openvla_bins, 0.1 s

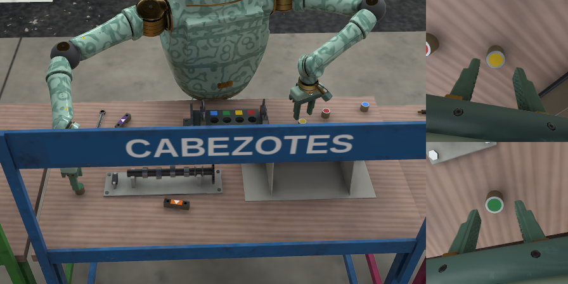R -424 118 1714, -1 70 71, 1 71 -70, 48. L 319 -101 1946, -1 71 71, -88 33 -35, 47. Base. Camera 1359, 1 -71 -70

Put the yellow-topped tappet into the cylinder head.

128 128 128 128 128 128 111 128 130 131 128 125 125 108 128 128 128
